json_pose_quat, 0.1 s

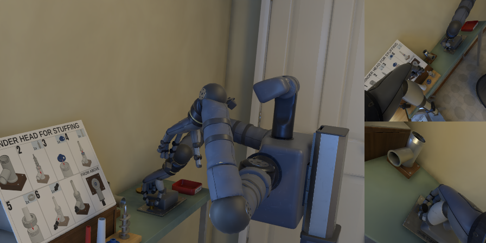R 493 62 45, -1 0 -100, 99 10 -1, 10, tips 16 30 124, 15 65 125, 7 43 67, -10 40 60, -21 40 54. L 250 350 317, 0 0 -100, -94 34 0, 96, tips 15 12 123, 21 -106 124, 4 -106 125, -13 -107 122, -28 -104 102. Base. Camera -261 1520 669, 40 -90 -19, -91 -42 7
{"right": {"position": [0.493, 0.062, 0.045], "rotation": [0.002, -0.669, -0.743, 0.005], "gripper": 0.010, "thumb": [0.016, 0.030, 0.124], "index": [0.015, 0.065, 0.125], "middle": [0.007, 0.043, 0.067], "ring": [-0.010, 0.040, 0.060], "little": [-0.021, 0.040, 0.054]}, "left": {"position": [0.250, 0.350, 0.317], "rotation": [0.001, 0.575, -0.818, 0.001], "gripper": 0.096, "thumb": [0.015, 0.012, 0.123], "index": [0.021, -0.106, 0.124], "middle": [0.004, -0.106, 0.125], "ring": [-0.013, -0.107, 0.122], "little": [-0.028, -0.104, 0.102]}, "base": [0.000, 0.000, 0.000]}

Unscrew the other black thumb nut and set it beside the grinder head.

{"right": {"position": [0.493, 0.061, 0.044], "rotation": [0.001, -0.481, -0.877, -0.001], "gripper": 0.000, "thumb": [0.017, 0.048, 0.119], "index": [0.018, 0.048, 0.120], "middle": [0.007, 0.043, 0.064], "ring": [-0.010, 0.042, 0.057], "little": [-0.020, 0.041, 0.053]}, "left": {"rotation": [0.000, 0.575, -0.818, 0.001]}}
